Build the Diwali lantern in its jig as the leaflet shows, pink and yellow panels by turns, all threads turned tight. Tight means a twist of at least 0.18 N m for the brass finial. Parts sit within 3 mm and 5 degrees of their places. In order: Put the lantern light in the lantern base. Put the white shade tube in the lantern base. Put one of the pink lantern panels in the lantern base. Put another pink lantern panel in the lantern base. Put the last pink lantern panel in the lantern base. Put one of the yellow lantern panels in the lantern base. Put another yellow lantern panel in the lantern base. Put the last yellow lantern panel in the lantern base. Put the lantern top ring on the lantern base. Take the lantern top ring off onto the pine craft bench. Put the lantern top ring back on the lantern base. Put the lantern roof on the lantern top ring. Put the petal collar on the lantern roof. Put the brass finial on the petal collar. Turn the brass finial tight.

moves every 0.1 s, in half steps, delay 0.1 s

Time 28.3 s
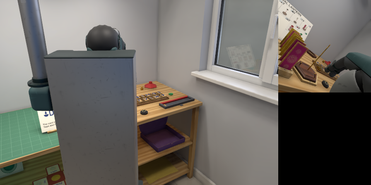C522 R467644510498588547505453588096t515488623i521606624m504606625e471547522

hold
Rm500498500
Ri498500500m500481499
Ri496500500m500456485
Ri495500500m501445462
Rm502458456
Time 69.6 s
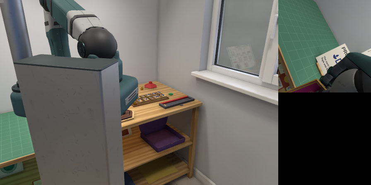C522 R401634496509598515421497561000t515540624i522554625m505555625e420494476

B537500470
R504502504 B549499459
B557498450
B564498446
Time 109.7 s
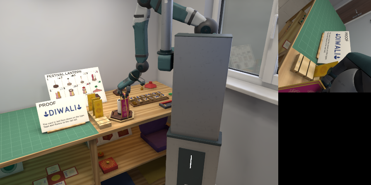C522 R474631565500595531401503488000t515540625i522553626m504555625e510492555

R409504510495504503500
R425518551500508504500
R450526583504510507500
R468528598507512510500
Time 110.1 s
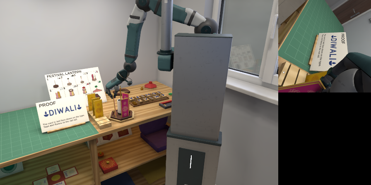C522 R456633570499596530400502491000t515540625i522553626m504555625e508495553

R481526601510512511500
R488526597510510511500
R493524577509508509500
R498522555507506505500
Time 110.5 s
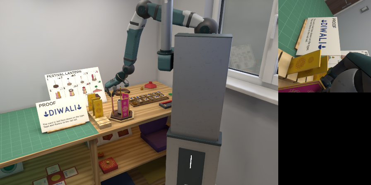C522 R452638590496593535400496499000t515540625i522553626m504555625e508504563

R500512527
R501504511
R501500502501500502500
hold
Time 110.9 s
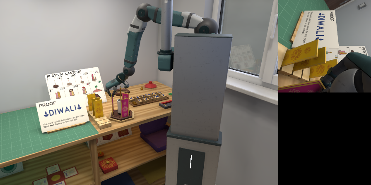C522 R452640595494592538400494501000t515540625i522553626m504555625e509508567

hold
hold
R503500501
R503502501499500498500
R501504502
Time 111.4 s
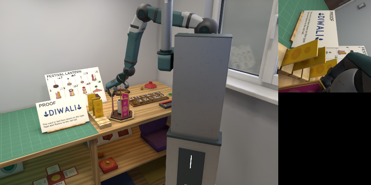C522 R452641595494592538400494501000t515540625i522553626m504555625e509509567

R500508500
R500510500
R502512499
R500512500
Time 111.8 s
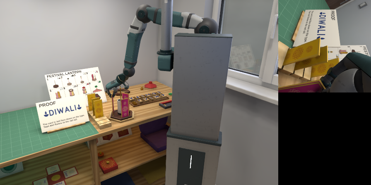C522 R452642595495593537400494501000t515540625i522553626m504555625e508510567

R500512500
R500510500
R502510499
R502510499
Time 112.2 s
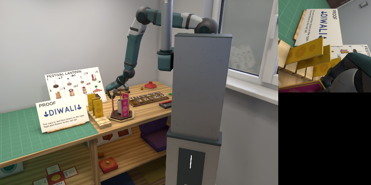C522 R452645595495593537400494501000t515540625i522553626m504555625e508512567

R500510500
R500506500
hold
R502504499
hold
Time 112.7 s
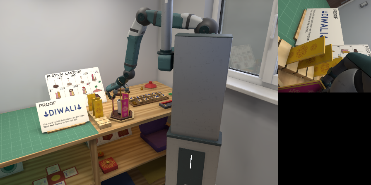C522 R452646595495593538400494501000t515540625i522553626m504555625e508514567

Rt502514495i499491497m501496498
R499504498t501505499i500497499m500498499
R497504499t500499500i500501500m500501500
Rt500497500i500503500m500503500
Rt500495500i500506500m500505500
Ri500504500
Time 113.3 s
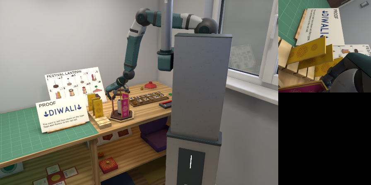C522 R452647595495593537400494501004t515538625i522556626m504557625e508514567

Rt500497500m500501500
Rt500499499i499500499m500499500
Rt501501499
hold
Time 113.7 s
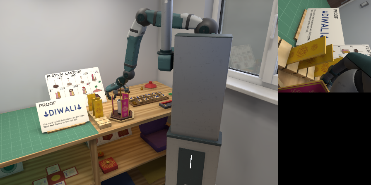C522 R452647595495593537400494501009t515534625i521558626m504559625e508514567

Rt500501500
hold
Rt500494500i500505500m500505500
Rt500494500
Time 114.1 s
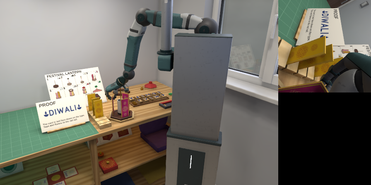C522 R452647595495593537400494501010t515535625i521559625m504559625e508514567

hold
Ri500502500m500502500
hold
hold
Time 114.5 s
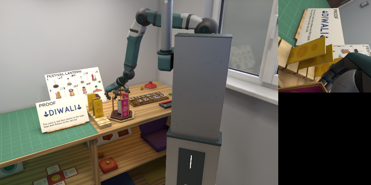C522 R452647595495593537400494501019t515530625i521563625m504564625e508514567

hold
hold
hold
R500496500
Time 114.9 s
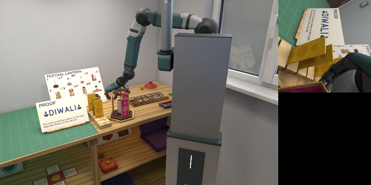C522 R452647595495593537400494501019t515530625i521564625m504564625e508514567

R500478500
R500456500498502501500
R496446502496506502500
R492452506491510504500
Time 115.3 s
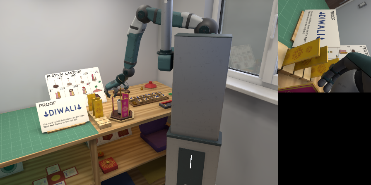C522 R452641595495593537400494502019t515530625i521564625m504564625e508510567

R484470512485518505500
R477486516479524508500
R473496518477528512500
R472498516477528512500
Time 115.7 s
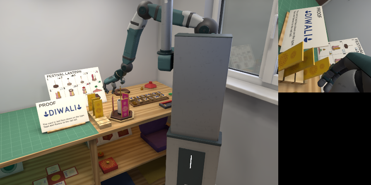C522 R447636598494597525402489519019t515530625i521564625m504564625e510506568

R475498517477528512500
R475498517477528512500
R475498517477528512500
R474498515477528512500
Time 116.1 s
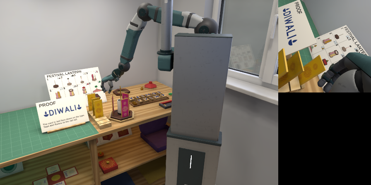C522 R442635600490599512408486537019t515530625i521564625m504564625e510508569

R474498515477528512500
R475500517477528512500
R475500517479526512500
R475498517478526513500
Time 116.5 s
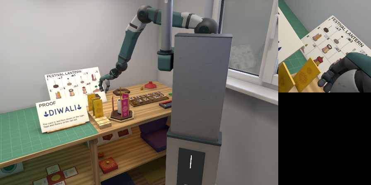C522 R436635603482598497420487559019t515530625i521564625m504564625e510512570

R475498517478528513500
R477500516477528512500
R475500517477528512500
R475498517478528513500
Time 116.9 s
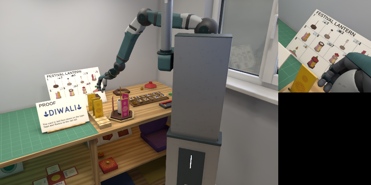C522 R431635606473595487433491573019t515530625i521564625m504564625e510514571

R477500516479526512500
R478500515481524512500
R484500512484520508500
R488500508487514506500
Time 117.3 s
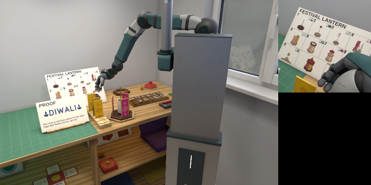C522 R426635609462590479447498585019t515530625i521564625m504564625e509518572

R494498505493508504500
hold
hold
hold
hold
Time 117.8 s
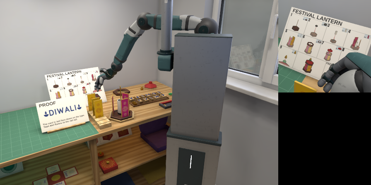C522 R424635609459588477452501588019t515530625i521564625m504564625e509520572

R483508497501498502500
R467516496501496502500
R454524494500496500500
R452524497500496500500
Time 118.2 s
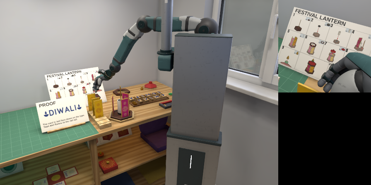C522 R419638609459588476450500587019t515530625i521564625m504564625e508526571

R463528498
R481530498501498502500
R493532499
R497530499
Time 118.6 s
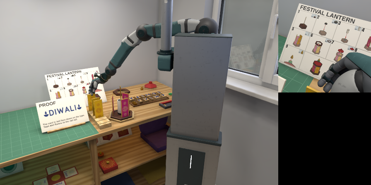C522 R413643608459588476449500586019t515530625i521564625m504564625e508535570

R500518500
hold
R503500501
hold
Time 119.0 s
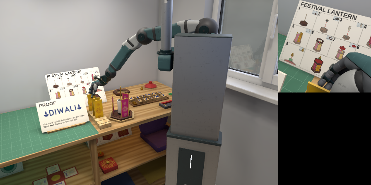C522 R413646608459588476449500586019t515530625i521564625m504564625e508540570

Rt500506500i500495500m500495500
hold
Rt500506500i500495500m500495500
Rt500505500i500495500m500495500
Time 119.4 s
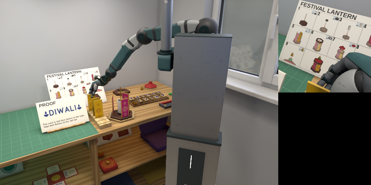C522 R413646609459588476449500586009t515535625i521559625m504559625e508540570

Rt500505500i500495500m500495500
Rt500505500i500495500m500495500
Rt500505500i500494500m500494500
Rt500504498i500498499m500499499
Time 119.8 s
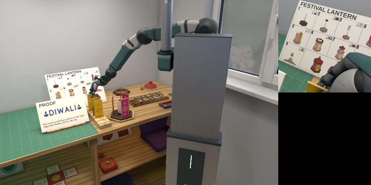C522 R413646609459588476449500586001t515538625i521555626m504555626e508540570

Rt501510496i500495497m500498498
Rt502516493i499492496m501496497
Rt502516494i499491496
R500494500i499490496m501494497
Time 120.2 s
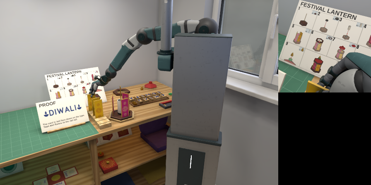C522 R413646609459588476449500586000t515540624i521554625m504555625e508540570

R500476500
R500452500
R500424500
R502404499
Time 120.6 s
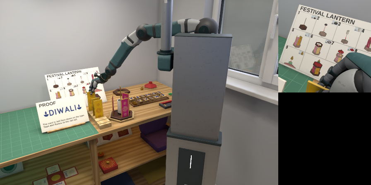C522 R413640609459588476449499586000t516540624i521554625m505554625e508535570

R502390499
R501388497
R508390494
R522396485501498497500
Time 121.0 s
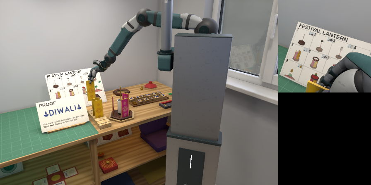C522 R414615608458588476449499586000t516540624i521554625m505554625e510510569

R546414471
R568438457500498500500
R586464448500498500500
R595484444
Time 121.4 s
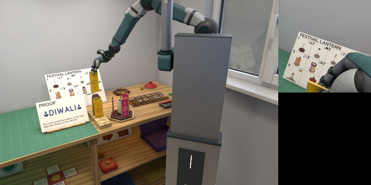C522 R424602602459588476448499585000t516540624i521554625m505554625e514494567

R597494443500498500500
R599496444500498500500
R599494444502498499500
R599496444
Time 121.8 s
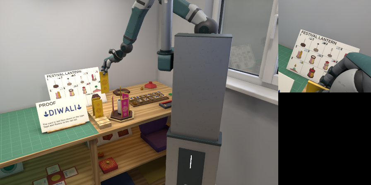C522 R444600591458588477447498585000t516540624i521554625m505554625e521480563

R600498446500498500500
R597506448
R587530455500498500500
R574558461
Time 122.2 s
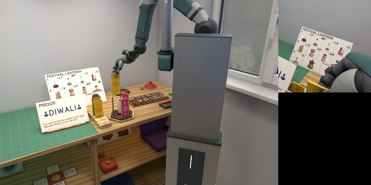C522 R464600581458588477446497584000t516540624i521554625m505554625e526472560

R547586474
R521602488
R504606496
R504600498
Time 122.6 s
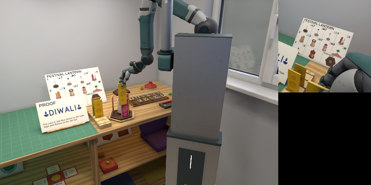C522 R472618576459588477446497584000t516540624i521554625m505554625e518484563

R503580501
R503558501
R501530502
hold
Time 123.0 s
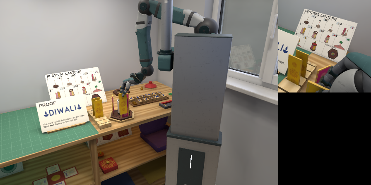C522 R472633576459588476446497584000t516540624i521554625m505554625e511500566

hold
R502500499
B500500500
B497500497
B491500491
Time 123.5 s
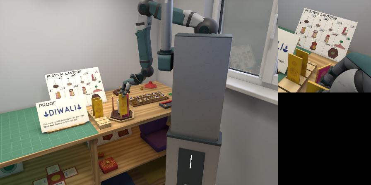C522 R472634576458588477446497584000t516540624i521554625m505554625e511502567

B484500486
B477500484
B469500480
R500500500 B463500475
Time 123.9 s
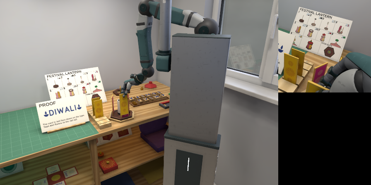C522 R473634576457588479451497587000t516540624i521554625m505554625e511502565

B457500469
R503500501 B451501462
B446501456
B441501451
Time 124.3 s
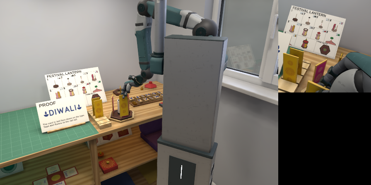C522 R474634571455588484462497592000t516540624i521554625m505554625e510502556

B437501446
B433502440
B429503435
R501498502500500500500 B426503431
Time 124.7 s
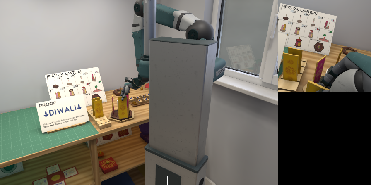C522 R472634563453588492477497597000t516540624i521554625m505554625e506502543

B425503430
B424504428
B424504426
B423505426
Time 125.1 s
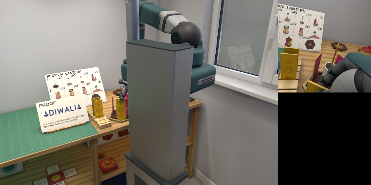C522 R470634556452588501497497600000t516540624i521554625m505554625e499502529

B423505427
B424504429
B427504432
B429504432
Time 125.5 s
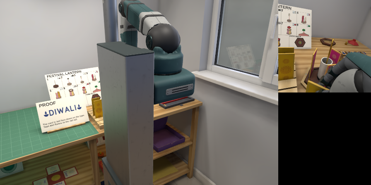C522 R466634548454588511517497598000t516540624i521554625m505554625e490502517

B432504435
B436504440
B441503445
B446503450
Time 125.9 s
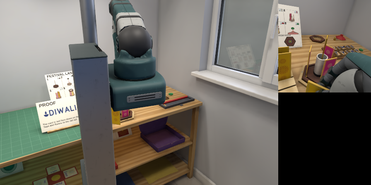C522 R463634543457588519535497594000t516540624i521554625m505554625e480502507

B451502455
R500500500 B457502460
B463502467
B470501472
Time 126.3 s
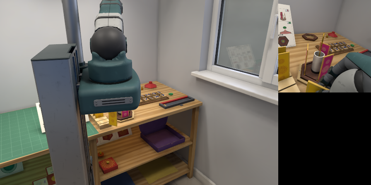C522 R459634539460588525547497588000t516540624i521554625m505554625e470502501

B477501480
B484501485
R500500500 B491501490
hold
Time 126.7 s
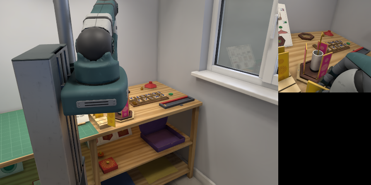C522 R457634538461588527551497586000t516540624i521554625m505554625e466502499

hold
hold
hold
hold
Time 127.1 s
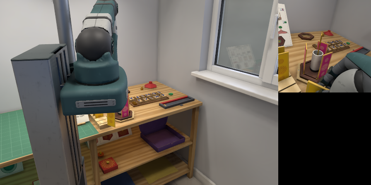C522 R457634538461588527551497586000t516540624i521554625m505554625e466502499

hold
R501502524 B500500500
R500506549
R498510577502498499500
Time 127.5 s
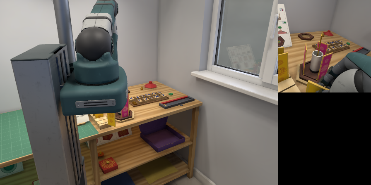C522 R457634543461588527551497586000t516540624i521554625m505554625e466502500

R499512597503498496500
R501512606
R502512608504498498500
R504510607
